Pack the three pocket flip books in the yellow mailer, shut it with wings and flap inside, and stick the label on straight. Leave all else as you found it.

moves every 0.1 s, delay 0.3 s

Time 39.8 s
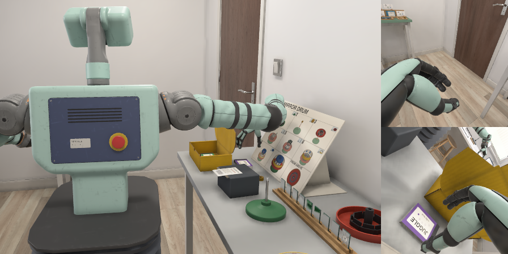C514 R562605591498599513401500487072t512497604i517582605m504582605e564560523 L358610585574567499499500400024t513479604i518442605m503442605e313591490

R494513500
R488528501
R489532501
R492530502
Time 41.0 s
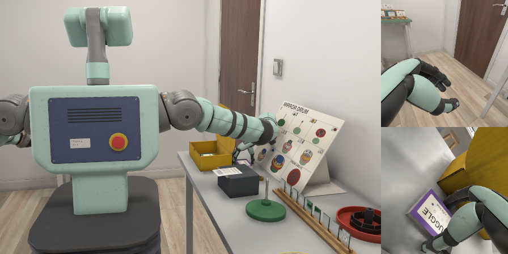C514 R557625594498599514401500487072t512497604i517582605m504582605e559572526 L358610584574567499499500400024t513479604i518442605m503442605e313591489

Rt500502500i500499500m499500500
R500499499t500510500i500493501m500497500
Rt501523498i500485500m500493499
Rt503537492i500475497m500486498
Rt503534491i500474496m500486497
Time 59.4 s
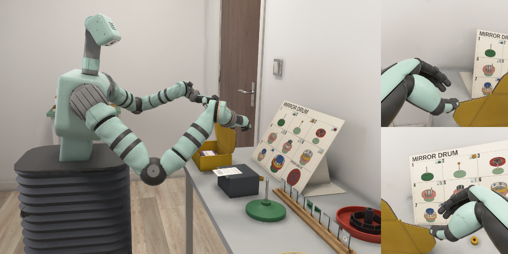C514 R546579566500558582600500499024t513521605i517557606m504557605e469599504 L529579650532557425408500460024t513479604i518442605m503442605e428582698

R496509515t500506500i500494500m500495500e496507514 L502509484t500496500i500505500m500505500
R496506511t500505500i500494500m500495500 L501507487t500497500i500505500m500505500
R497503506t500505500i500494500m500495500 L500503492t500497500i500505500m500505500
R498500502t500506500i500493500m500495500 Lt500497500i500505500m500505500
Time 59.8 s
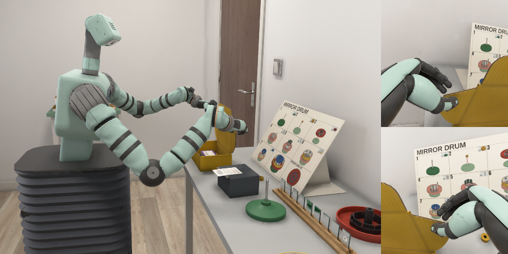C514 R545585573500558582600500499014t513526605i517552606m504553605e467602508 L531585643532557425408500460016t513475604i518446605m503447605e430585695

Rt500506500i500494500m500495500 Lt499497500i500505500m500505500
Rt500506500m500495500 L499499500t499497500i500505500m500505500
Rt501507498i500494498m500498499 Lt500496501i500506500m500501500
Rt502521490i499487494m500494496
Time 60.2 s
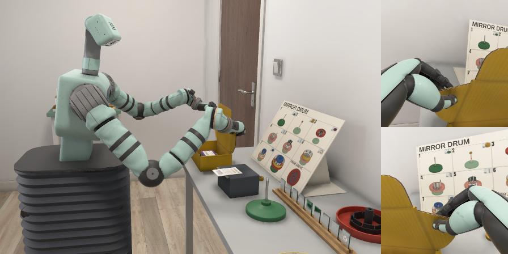C514 R544586576500558582600500499002t513531605i517545606m504547606e466603511 L531586640532557425408500460007t513472604i518452605m503452605e431587693

Rt505533481i498479489m500491494 Lt500499500i500502500m500502500
Rt505535479i498479488m500490494 Lt501487495i499509496m500507497
R499499499500505500500t504529485i498483491m501493496 L498498499500495500500t503476488i498516491m501510495
R498499499500511500500t504524489i498485493m501494497 L497498498501490500500t503477489i498515492
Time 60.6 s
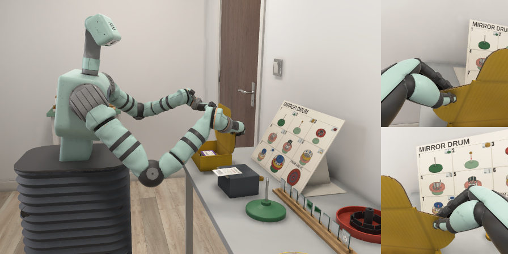C514 R544586576500558582600500499000t512532605i518542605m504545605e466603511 L531586640532557425408500460001t513469605i518457606m503454606e431587693

R496498499500513500500t503521490i499487493m502494497 L496498498501487500500t502481491i499512494m501507496
R496498500500513500500t503519492i498488494m500494497 L496498499500486500500t502484493i498510495
R495498500500515499500t503517493i498488495m500494497 L495498498500486500500t502486494m499507497
R493499499500516500500t504516493i501489495m500495497e490508511 L494499497500485500500i502509496m499506497
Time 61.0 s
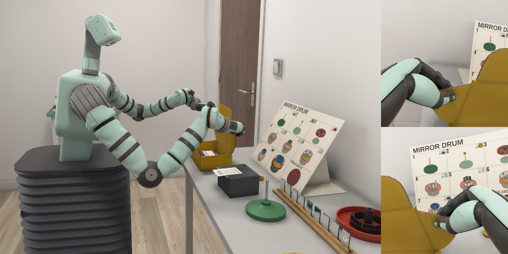C514 R544586576509558581599501489000t512534604i519543606m503546605e465605512 L531586640540558429413500451000t513467604i518458605m505456605e431589692

R492499499500516500500i502489496e493505506 L493499496500484500500t503486494
R493499500500516500500t504516494i502490496e496503504 L493499495500483500500t504487495i502508497
R493499501500516500500t504515494e498502506 L494499495500483500500
R492499502500516500500e499501508 L494499494500484500500t504488496i501507497
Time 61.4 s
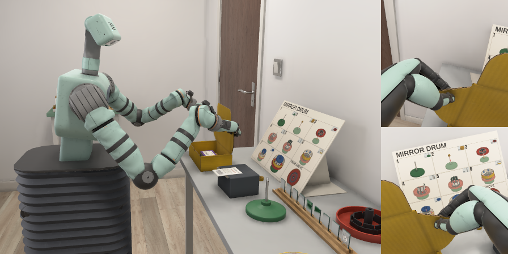C514 R542586576527558577594500466000t511533604i516543605m503547605e461609517 L529586640555558439426500433000t511468604i515458604m503455606e431595686

R492498503500516500500e500500510 L494499493500484500500
R492498504500516500500t504514495i498491496m501492497e501499512 L495499492500484500500t504489496
R492499505500516500500e502498514 L496498491501484500500
R493498506500516500500t505513495e503497515 L496498491500485500500
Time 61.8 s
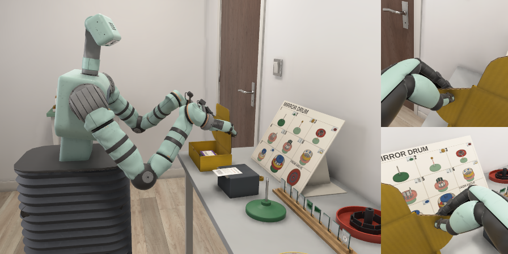C514 R540586576546558568583500444000t511534604i519543606m503548606e459610520 L527586639569557455446500416000t511468603i517458605m503454606e433602677

R493498506500510500500m500492496e503497511 L496499491500490500500
R493499507500503500500e503498504 L496499490
R494499507e502498502 L497499490
R494499507e501499504 L498499490
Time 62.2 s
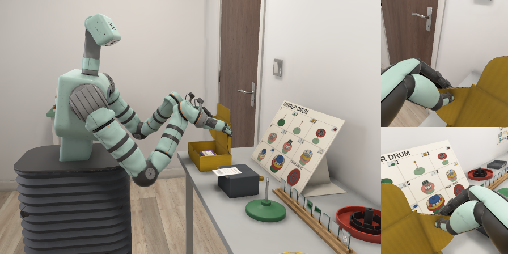C514 R537586577561557555567500425000t511535604i517544606m504547606e459609526 L525586637578557474468500405000t511467603i517457605m503454606e437607661

R495499508e500499505 L499499490
R495499509m500496499e500499506 L499499490
R496499509 L500499489
R497499509 L501499489
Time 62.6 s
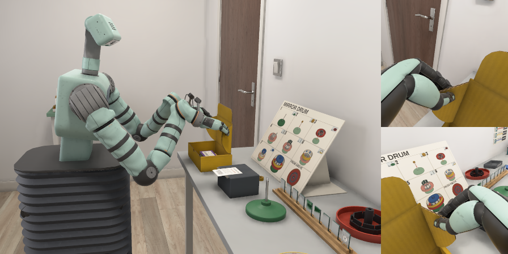C514 R536586579562557554566500425000t513534604i517545606m503545604e459609527 L524586634578557475469501405000t513467603i518456605m503456605e437608659

R497499509t501513495i500487495m501499499 L502499490m501503498
R497499508 L502499491
R495501506500499500500t499512496m501498499 L498501492t499489496
R491504504501498499500 L493503492500502498500
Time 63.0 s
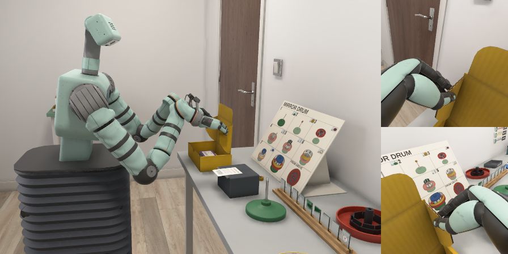C514 R535586582562557554565500424000t515534604i516547606m503544605e459609529 L524586631578557475469501405000t514468604i518455606m503458604e438608656

R484508502501498497500 L486508492500502496500e484509501
R479513500501498495500 L480512491500502495500e475514499
R478517499502498494500 L479516491501502494500t498490496e473513504
R479520499501498495500 L480520492502502494500e472512507
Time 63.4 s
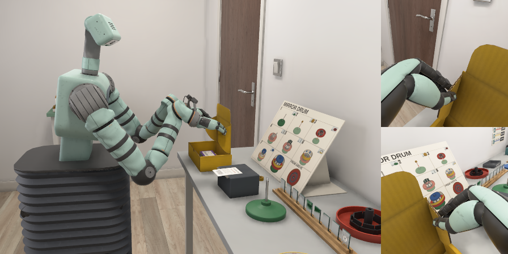C514 R532587582564556553565499424001t515534605i517548607m504546605e457610530 L522587630580555476470502405001t515468604i518453606m504456605e437609655

R482522500501497496500t498512495 L483523493501502496500e471511505
R485524500501497496500 L486524494501502497500e471510502
R487524500501498497500e480507485 L489525495501502496500e471508501
R489525501501498497500e480507489 L490526495501502496500e473507500
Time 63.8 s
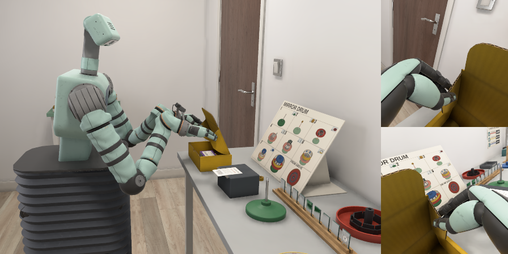C514 R522594580569548554564494424001t514533605i517548607m504545605e449615521 L512594628585548477470507405001t514468604i518454606m504457604e425615657

R492521501500498497500 L493522496501502498500m500503499e479505500
R496516501 L496516497500502499500e487503500
R499505501 L500505498e495501499
R502493501500499502500 L502494499500502502500
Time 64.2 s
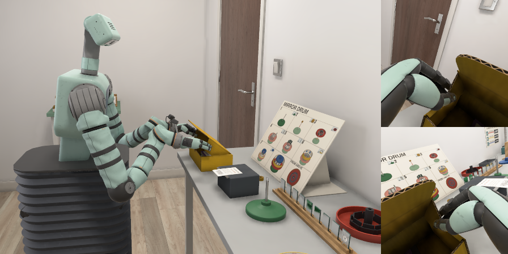C514 R517604579572542556564490424001t512533605i517548607m504545605e441618513 L507604627588542477471510405001t513469604i518454606m504457604e412619657

R504486502499499503500t501513495i500484494m500499499 L504487500499502504500
R505485502499498505500 L505485500499501505500
R505486501499498504500 L505486500500501504500
R504488501499499503500 L504489500500502503500
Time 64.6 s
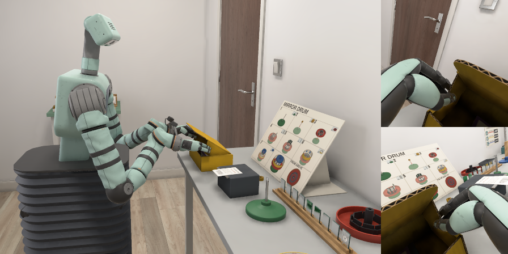C514 R517604579572542555564491424001t512533605i517548607m504544605e440619512 L507604627587543477470510405001t513469604i518454606m504457604e409620656

R501492502 L502493499t498488496i499513495m500501500
hold
hold
Ri495484494m500500501 Li499511495
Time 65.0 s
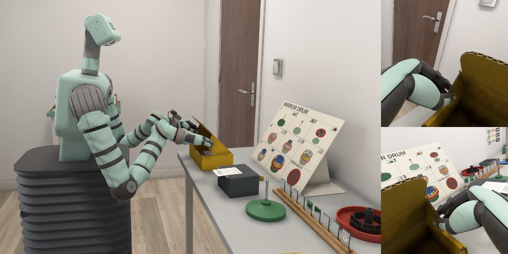C514 R520599579569547555565493424000t514533604i521547607m504544604e442618517 L509599628585547476469507405000t514469604i518455606m504457604e413620652

Rt499511496i496486495 Lt498490496i499510496
Rt500505498i499494498 Lt499496499i500504499m500501500
Rt501499500i504500500m500499499 Lt500501500i500499500m500499500
Rt501499500i501501500m500501499 Li500499500
Rt500498500i501501499m500502499 Lt500502500i500499500m500498500
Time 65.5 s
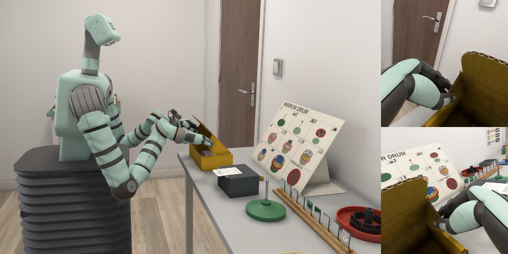C514 R520599579569547555565493424000t513533604i518547607m504545605e442618517 L509599628585547476469507405000t513469604i518454606m504457605e413620652

R500499501t500498500i501501499m500503499 Lt500503500i500499500m500497500
Rt500495500i501504499m500505500 Lt500505500i500496499m500494500
Rt499492500i499509498m500509501 L500499499t499507500i500491498m500489500
Lt499505500i499491498
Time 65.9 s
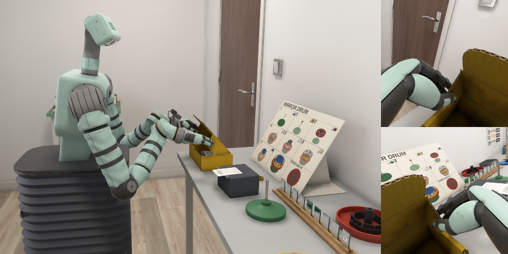C514 R520599579569547555565493425004t514531604i521550607m504546604e442618517 L509599628585547476469507405005t514470604i518451607m504455605e413620653

Rt499495500i497504499 Li499494499m500494500
R498499500t499498500i498500500 Li499499500
R491498497i498498500e497501496 L491498499i500502500e496501502
R482497494i499498500e491503494 L481497498e488502501
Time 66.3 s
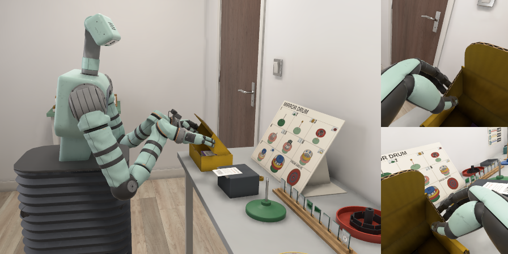C514 R520599579569547556566493425019t514524605i520558605m504554605e442618517 L510599628585547475468507405020t513477604i518443605m504445605e414620653

R478494490e486504494 L476494500e484503500
R479490487e486504493 L475491503e484502500
R484488487e491502494 L480489506e489501501
R491488488 L487488508e495500502
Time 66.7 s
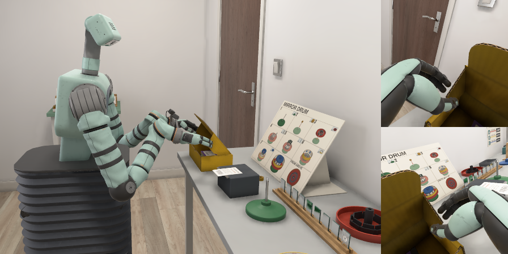C514 R515598577568547556566493425020t513523605i518556605m504555605e438619515 L504598627585547475468507405020t513477604i518444605m503444605e409621653

R497492492 L494492506e498500501
L498496502
R499499499
hold
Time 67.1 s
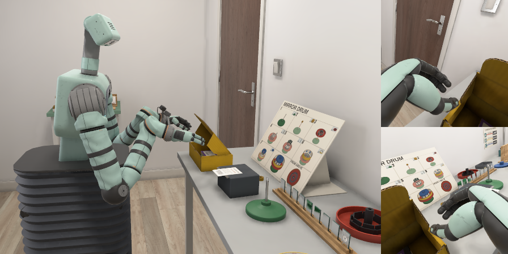C514 R509594572568547556566493425020t513523605i518556605m504555605e436620513 L497594630585547475468507405020t513477604i518444605m503444605e405621654

hold
hold
R507493499494497499500t500496500i500503500m500504500 L514505504498505503500t500498500i500502500m500502500
R515489497487494498500t500497500 L528510509495510507500t501492498i500503499e518493518
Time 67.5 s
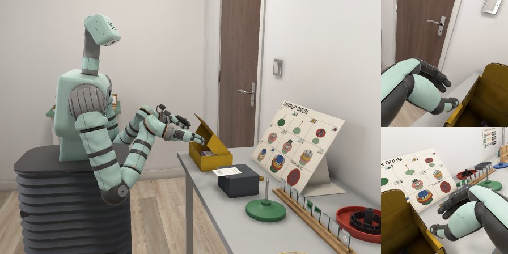C514 R509594571568547556566493425020t513523605i518556605m504555605e435620513 L497594630585547475468507405020t513477604i518444605m503444605e405621654

R517487495485493498500t500493500i500507500m500507500 L525508516494512509500t500499500i500500501e516490525
R516485494485493498500t500498500i500502500m500502500 L515502521494513509500t501494499i500503500m500502500e510489528
R513483493485493498500t500493500i500506500m500506500 L505496521494514509500t501485495i499510497m500505498
R511482493486492498500t500498500i500502500m500502500 L499493518494514509500t500499500i500502500m500501500
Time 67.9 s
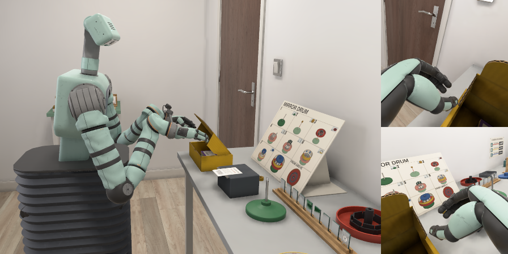C514 R513591570566553553570483431025t513520605i518558605m504559605e440618511 L504597633578552465459500409015t513474604i518446604m504446605e409620657

R510481494486493498500t500493500i500507500m500507500 L501494514494514508500t499505502i500498501m500499501
R509480495485493498500t500493500i500507500m500507500e524484491 L506497510494514509500t499510503
R507479498485493498500t500493500e525482493 L514500507494514509500
R505478501486493498500t500499500i500501500m500501500 L521501504494514509500m500499500
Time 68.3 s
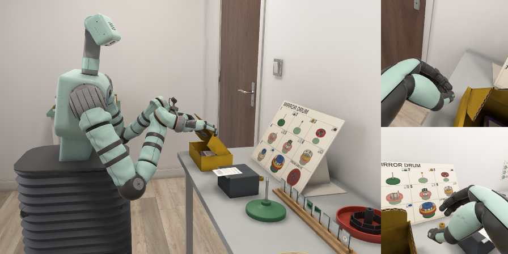C514 R520583567561564546577465447037t513515605i518564605m504564605e453611506 L507596641559557443440484422007t513469603i517449605m504448605e413613672

R504477505486493498500t500495500i500504500m500504500 L525501500494514509500
R504477509485493498500t500498500i500502500m500502500 L527501496494513509500
R508478512486493498500t500492500i500508500m500508500 L528501494495513509500
R511479516486492498500t500498500i500502500m500502500e527476508 L529502493495514509500
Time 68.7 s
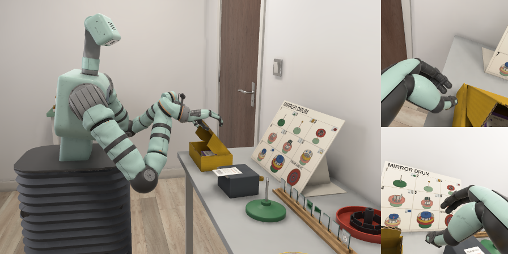C514 R523576567559571539580454463047t513510605i518569605m504569605e461606504 L514597643539558429429470437015t513475604i517447605m503447605e419608678

R511481520485492498500t500493500i500506500m500507500e526474510 L530503491494514509500
R508484525486493498500t500497500i500502500m500503500e523476515 L529504486494513509500
R502490535487493498500t500492500i500508500m500508500 L526505475495512508500
R495496543488494498500t500497500i500503500m500503500 L522508465496512507500
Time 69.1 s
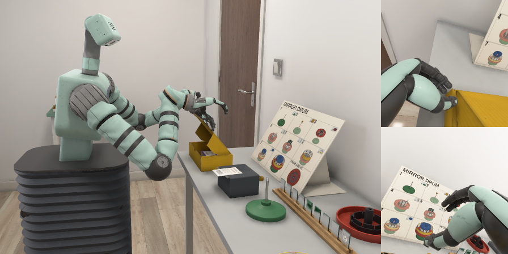C514 R527567573557577528582445484058t512504605i518575605m504575605e472597509 L526598640514555418423454456015t513475604i517447605m503446605e434599679

R491499545489494498500t500493500i500507500m500507500e510486533 L517509458496510506500
R491500545491494498500t500497500i500503500m500503500e508485531 L513510454497508505500
R492500538492495498500t500492498i500507499m500508500e505487527 L509509458498506504500
R493500529494496499500i500505499e503489521 L506506466499505503500
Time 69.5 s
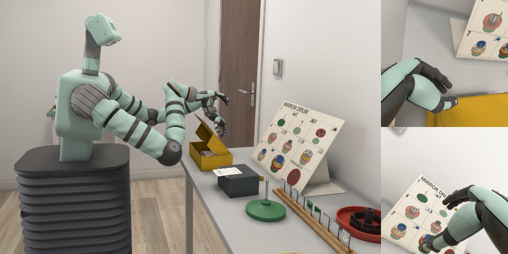C514 R527564592557581516581442506071t512497605i518582605m504582605e482587524 L537602625489547412423440478015t513475604i517447605m503446605e453590668

R495500516e502494511 L503503480500503502500
R497499505
R498499500500500500500
hold
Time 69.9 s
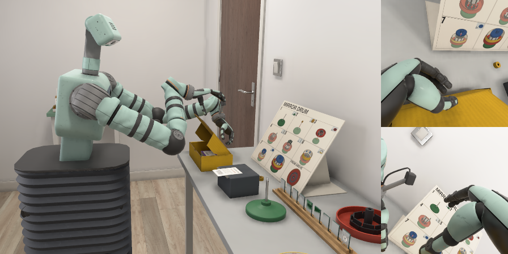C514 R525565605558581511580441515080t512491603i518589604m504589605e483583533 L540605612479544412425436486015t513475604i517447605m503446605e458587660

L498499499
hold
hold
R499498498 L499498499
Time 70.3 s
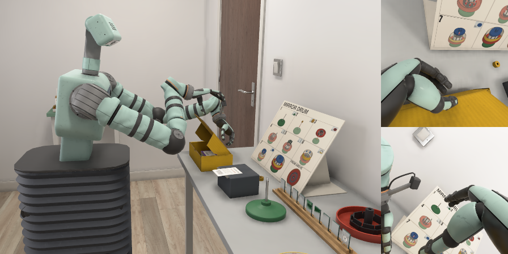C514 R525565606557581511580441516080t512490603i518589604m504589605e483583534 L541605611479544413425436485015t513475604i517447605m503446605e459587658

hold
hold
hold
hold
hold
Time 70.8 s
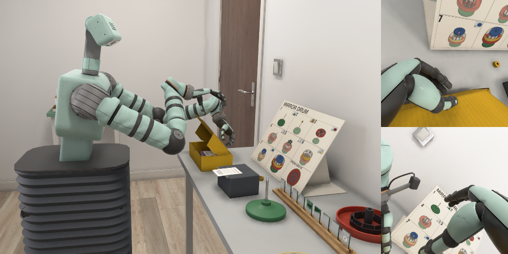C514 R525565605557581511580442516080t512490603i518589604m504589605e483583534 L541605611480544413425436485015t513475604i517447605m503446605e459587658

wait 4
R495500498500499500500 L495499496500499500500
R491504497 L492501494
R485510496500499501500 L494502496
R481515496 L497504498
R480519495499500502500 L498505499
R481523495499500503500e489516494 L499504500
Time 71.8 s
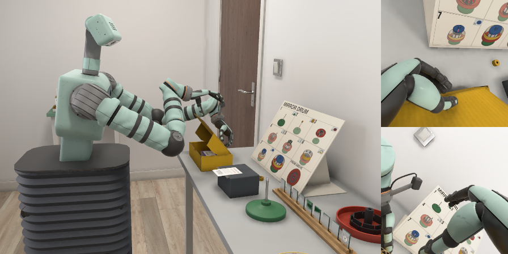C514 R521568604557581512580442517080t512490603i518589604m504589605e481586533 L539606610480544412425436485015t513475604i517447605m503446605e458589659

R482524496e490514492 L499503500
R484525496500500502500t501499500e490514492 L499503499
R487527497499500503500t501498500e490512491 L499502499
R489527497499500503500e491510490 L499502499
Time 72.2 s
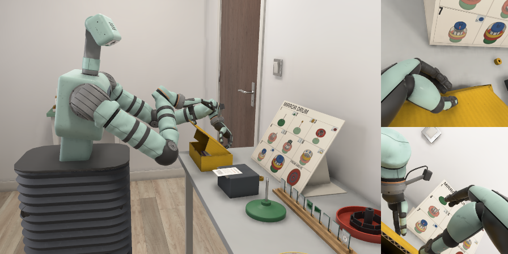C514 R514577603555583511581444517080t512490603i518589604m504589605e477592531 L539608610480544412425436485015t513475604i517447605m503446605e457590658

R490528498t501498499e493508489 L499501499
R492528498500500502500e494508489 L499501500
R495526499500500503500e495505491 L499500500
R497523499499500502500t502498499e497503492 L499500500
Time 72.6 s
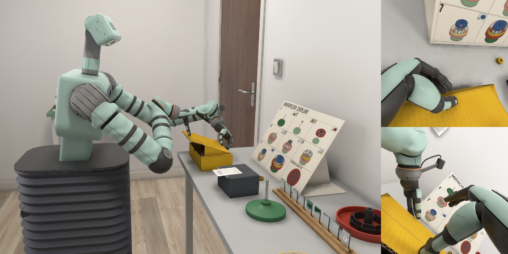C514 R508591602552585511583447518080t512490603i518589604m504589605e471599526 L539610609480544412425436485015t513475604i517447605m503446605e457590658

R496519498t503499499e497503493
R494517499e497503494
R496516499501500499500t502500500e498501493
R499517499501500497500t501501500e500500492
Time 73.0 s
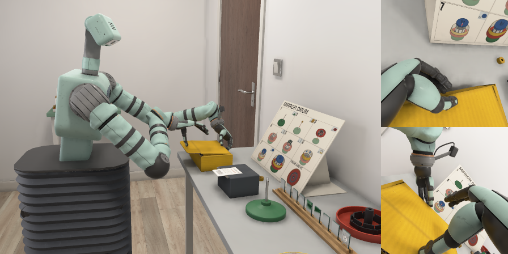C514 R506602601549587510585450518080t514490603i518589604m504589605e469602522 L539611610480544412425436485015t513475604i517447605m503446605e457591658

R502515500501500495500t502503501e502498493 L499499499
R504512501501500495500t502502501e504497495
R505508500501500496500t502502501
R503505500t501503501 L499499500
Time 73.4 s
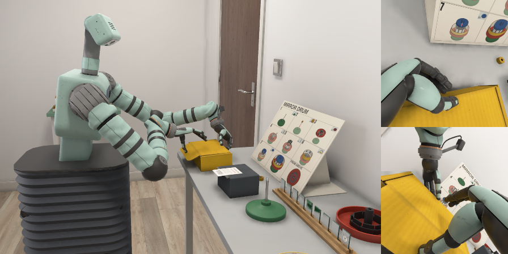C514 R505608601552585511583447518080t514492603i518589604m504589605e468602520 L538611610480544412425436485016t513476604i517447605m503446605e457590658

R499506500499500505500
R495508499498500512500t500502500
R492504498498500510500
R490499497498500505500
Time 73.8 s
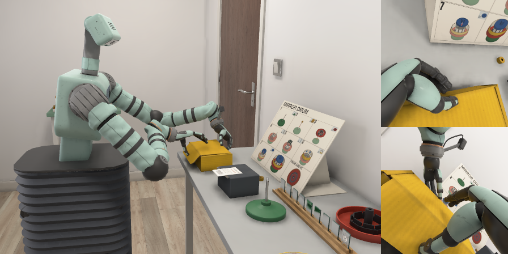C514 R506611601551585511583448518080t515495604i518589604m504589605e469602519 L538611610480544412425436485016t513475604i517447605m503446605e457591658

R490496497499500504500
R493496498499500504500t499498500
R501498500500501500500t499499500e504496501
R508500502501501496500t499499500
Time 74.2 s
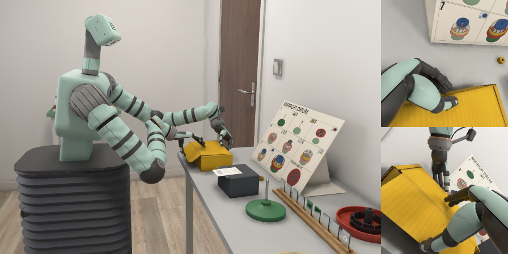C514 R502612600540591509589459519080t515496604i518589604m504589605e465605521 L539611610480544412425436485016t513475604i517447605m503446605e457591658

R510501502502500491500t499496500
R509502501502500488500
R509499501502500489500
R510496502502500493500t499503501 Lm500503499
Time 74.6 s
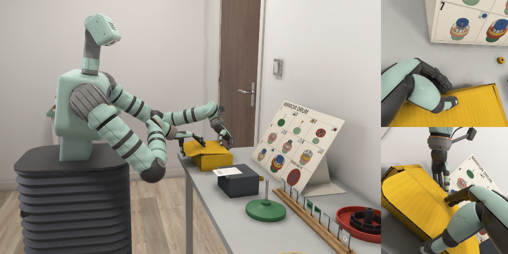C514 R505613601545589509587454518080t514491603i518589604m504590605e467603520 L539611610480544412425436485017t513475604i517447605m504445606e457591658

R511493502501500498500 Lm499504499
R512491502500500502500t499509502i500498500m500498500 L498499499m499506498
R512488502499500505500t500510503 L498498498m499507498
R511487501498500506500t500514504e509491506 L497498498m499508498
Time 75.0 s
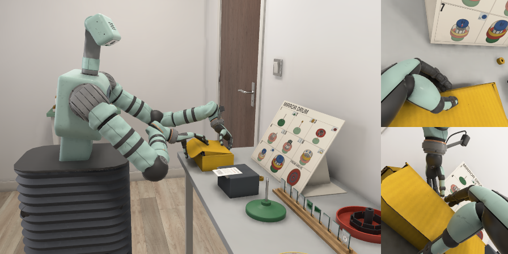C514 R509612602554584511582445517080t513485601i518589604m504590605e469601519 L539611610481544412425436484018t513475604i517447605m504442606e457590658

R510486501498500509500t500514504i499496502m500497501e509491507 L497498498m500510497
R510486501498500511500t500513503e508492510 L498497498m500511497
R509490501t500510502i500495502 L498498498m500511496
R508495501m500497501 Lt497499500m500512496
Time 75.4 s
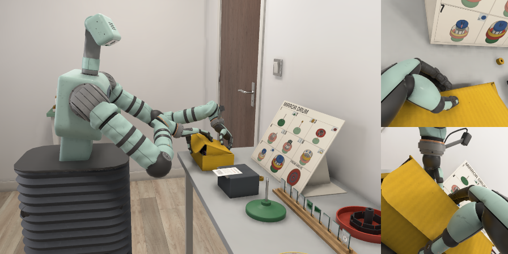C514 R513607603545589509587454518080t513491603i518588604m504589605e472598522 L539610610481544412425436485019t515476605i517447605m503441607e457590658

R508498501500500502500t499507502i500495502m500497501 L497499498t496499500
R507499501499500504500t500507501i500495501m500497500 Lt495499500m501510496
R504499501t500509501i500494501m500496500 Lt495498500
Rt500510501i500495501m500496500
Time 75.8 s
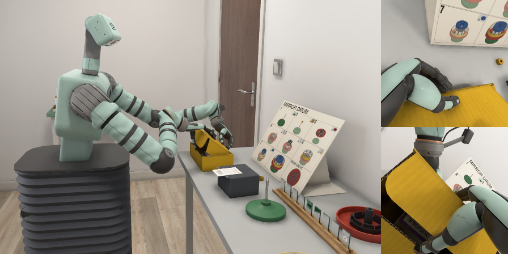C514 R516604603540591508589459519077t512496605i518585605m504587606e474596524 L539610610480544412425436485017t515476605i517447605m503447605e457590658

Rt500510501i500495501m500496500
Rt500510501i500494502m500496501 Lt495499499m500505498
R500500499t500511501i500493502 Lt494499499
Rt500511501i500492502m500496501 Lt494498499m500504499
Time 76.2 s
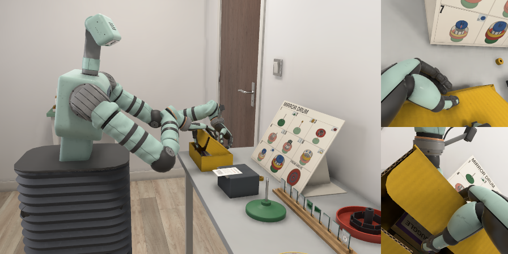C514 R517604604538592508590461519072t512499605i518583606m504584606e475596524 L539609610481544412425436485015t514475605i517447605m504449604e457590658

Rt500512500i500490502m500494500 Lt494498499m499503499
Rt500512500i500489502m500493500
Rt500512500i500489502 Lt494498499m500502499
Rt500508500i500492501m500496500 Lt494498499m500501500
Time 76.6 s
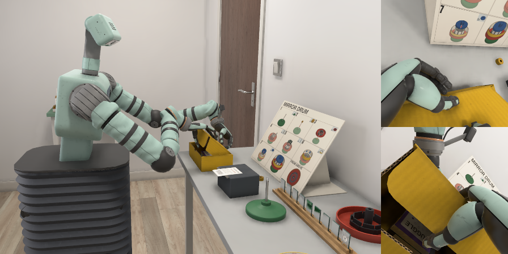C514 R517604604539592508590461519067t513503606i518582606m504583606e475596524 L539609610481544412425436485015t514476605i517447605m504449604e457590658

Rt499503500i500495501m500498500 Lm500500499
R500501499499500503500t499499500i500498500m499500500 Lm500499500
R501502500499500507500t499497500i500499500
R502503500498500511500t500497500i500499500m499500500 Lm500498501
